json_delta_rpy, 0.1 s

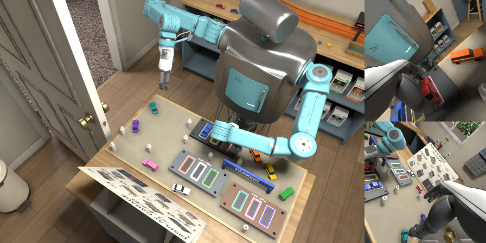R 403 -250 1110, 0 0 -100, 90 44 0, 80, tips 15 0 124, 21 94 125, 4 94 125. L 368 70 903, 0 0 -100, 99 10 0, 68, tips 15 -5 124, 21 -88 125, 4 -89 125. Base. Camera 1009 279 1910, -48 -35 -81, -62 79 2

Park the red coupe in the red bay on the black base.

{"left": {"position": {"x": -0.1, "y": 0.0, "z": -0.8}, "grip": 0.55}}
